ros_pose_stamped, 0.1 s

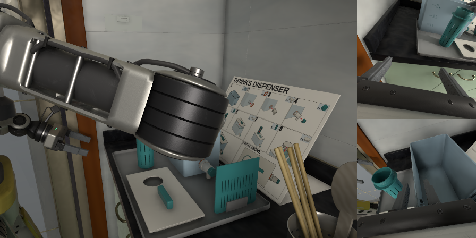R 466 -100 957, 21 84 -50, 97 -25 0, 34. L 263 151 880, 83 -32 -45, -36 -93 0, 110. Base. Camera 59 -656 1205, 58 76 -29, 80 -60 -1
right_pose: {position: {x: 0.4661, y: -0.0995, z: 0.9566}, orientation: {x: -0.684, y: -0.532, z: -0.394, w: 0.306}}
right_gripper: {position: 0.0339}
left_pose: {position: {x: 0.2629, y: 0.1514, z: 0.8796}, orientation: {x: 0.838, y: -0.156, z: 0.514, w: 0.096}}
left_gripper: {position: 0.1100}
base: {forward: 0.0000, left: 0.0000, turn_left: 0.000}

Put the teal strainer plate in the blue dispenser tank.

right_pose: {position: {x: 0.4656, y: -0.1014, z: 0.9626}, orientation: {x: -0.684, y: -0.532, z: -0.394, w: 0.306}}
left_pose: {position: {x: 0.2628, y: 0.1514, z: 0.8797}, orientation: {x: 0.838, y: -0.156, z: 0.514, w: 0.096}}
base: {forward: -0.0001, left: 0.0000, turn_left: 0.000}
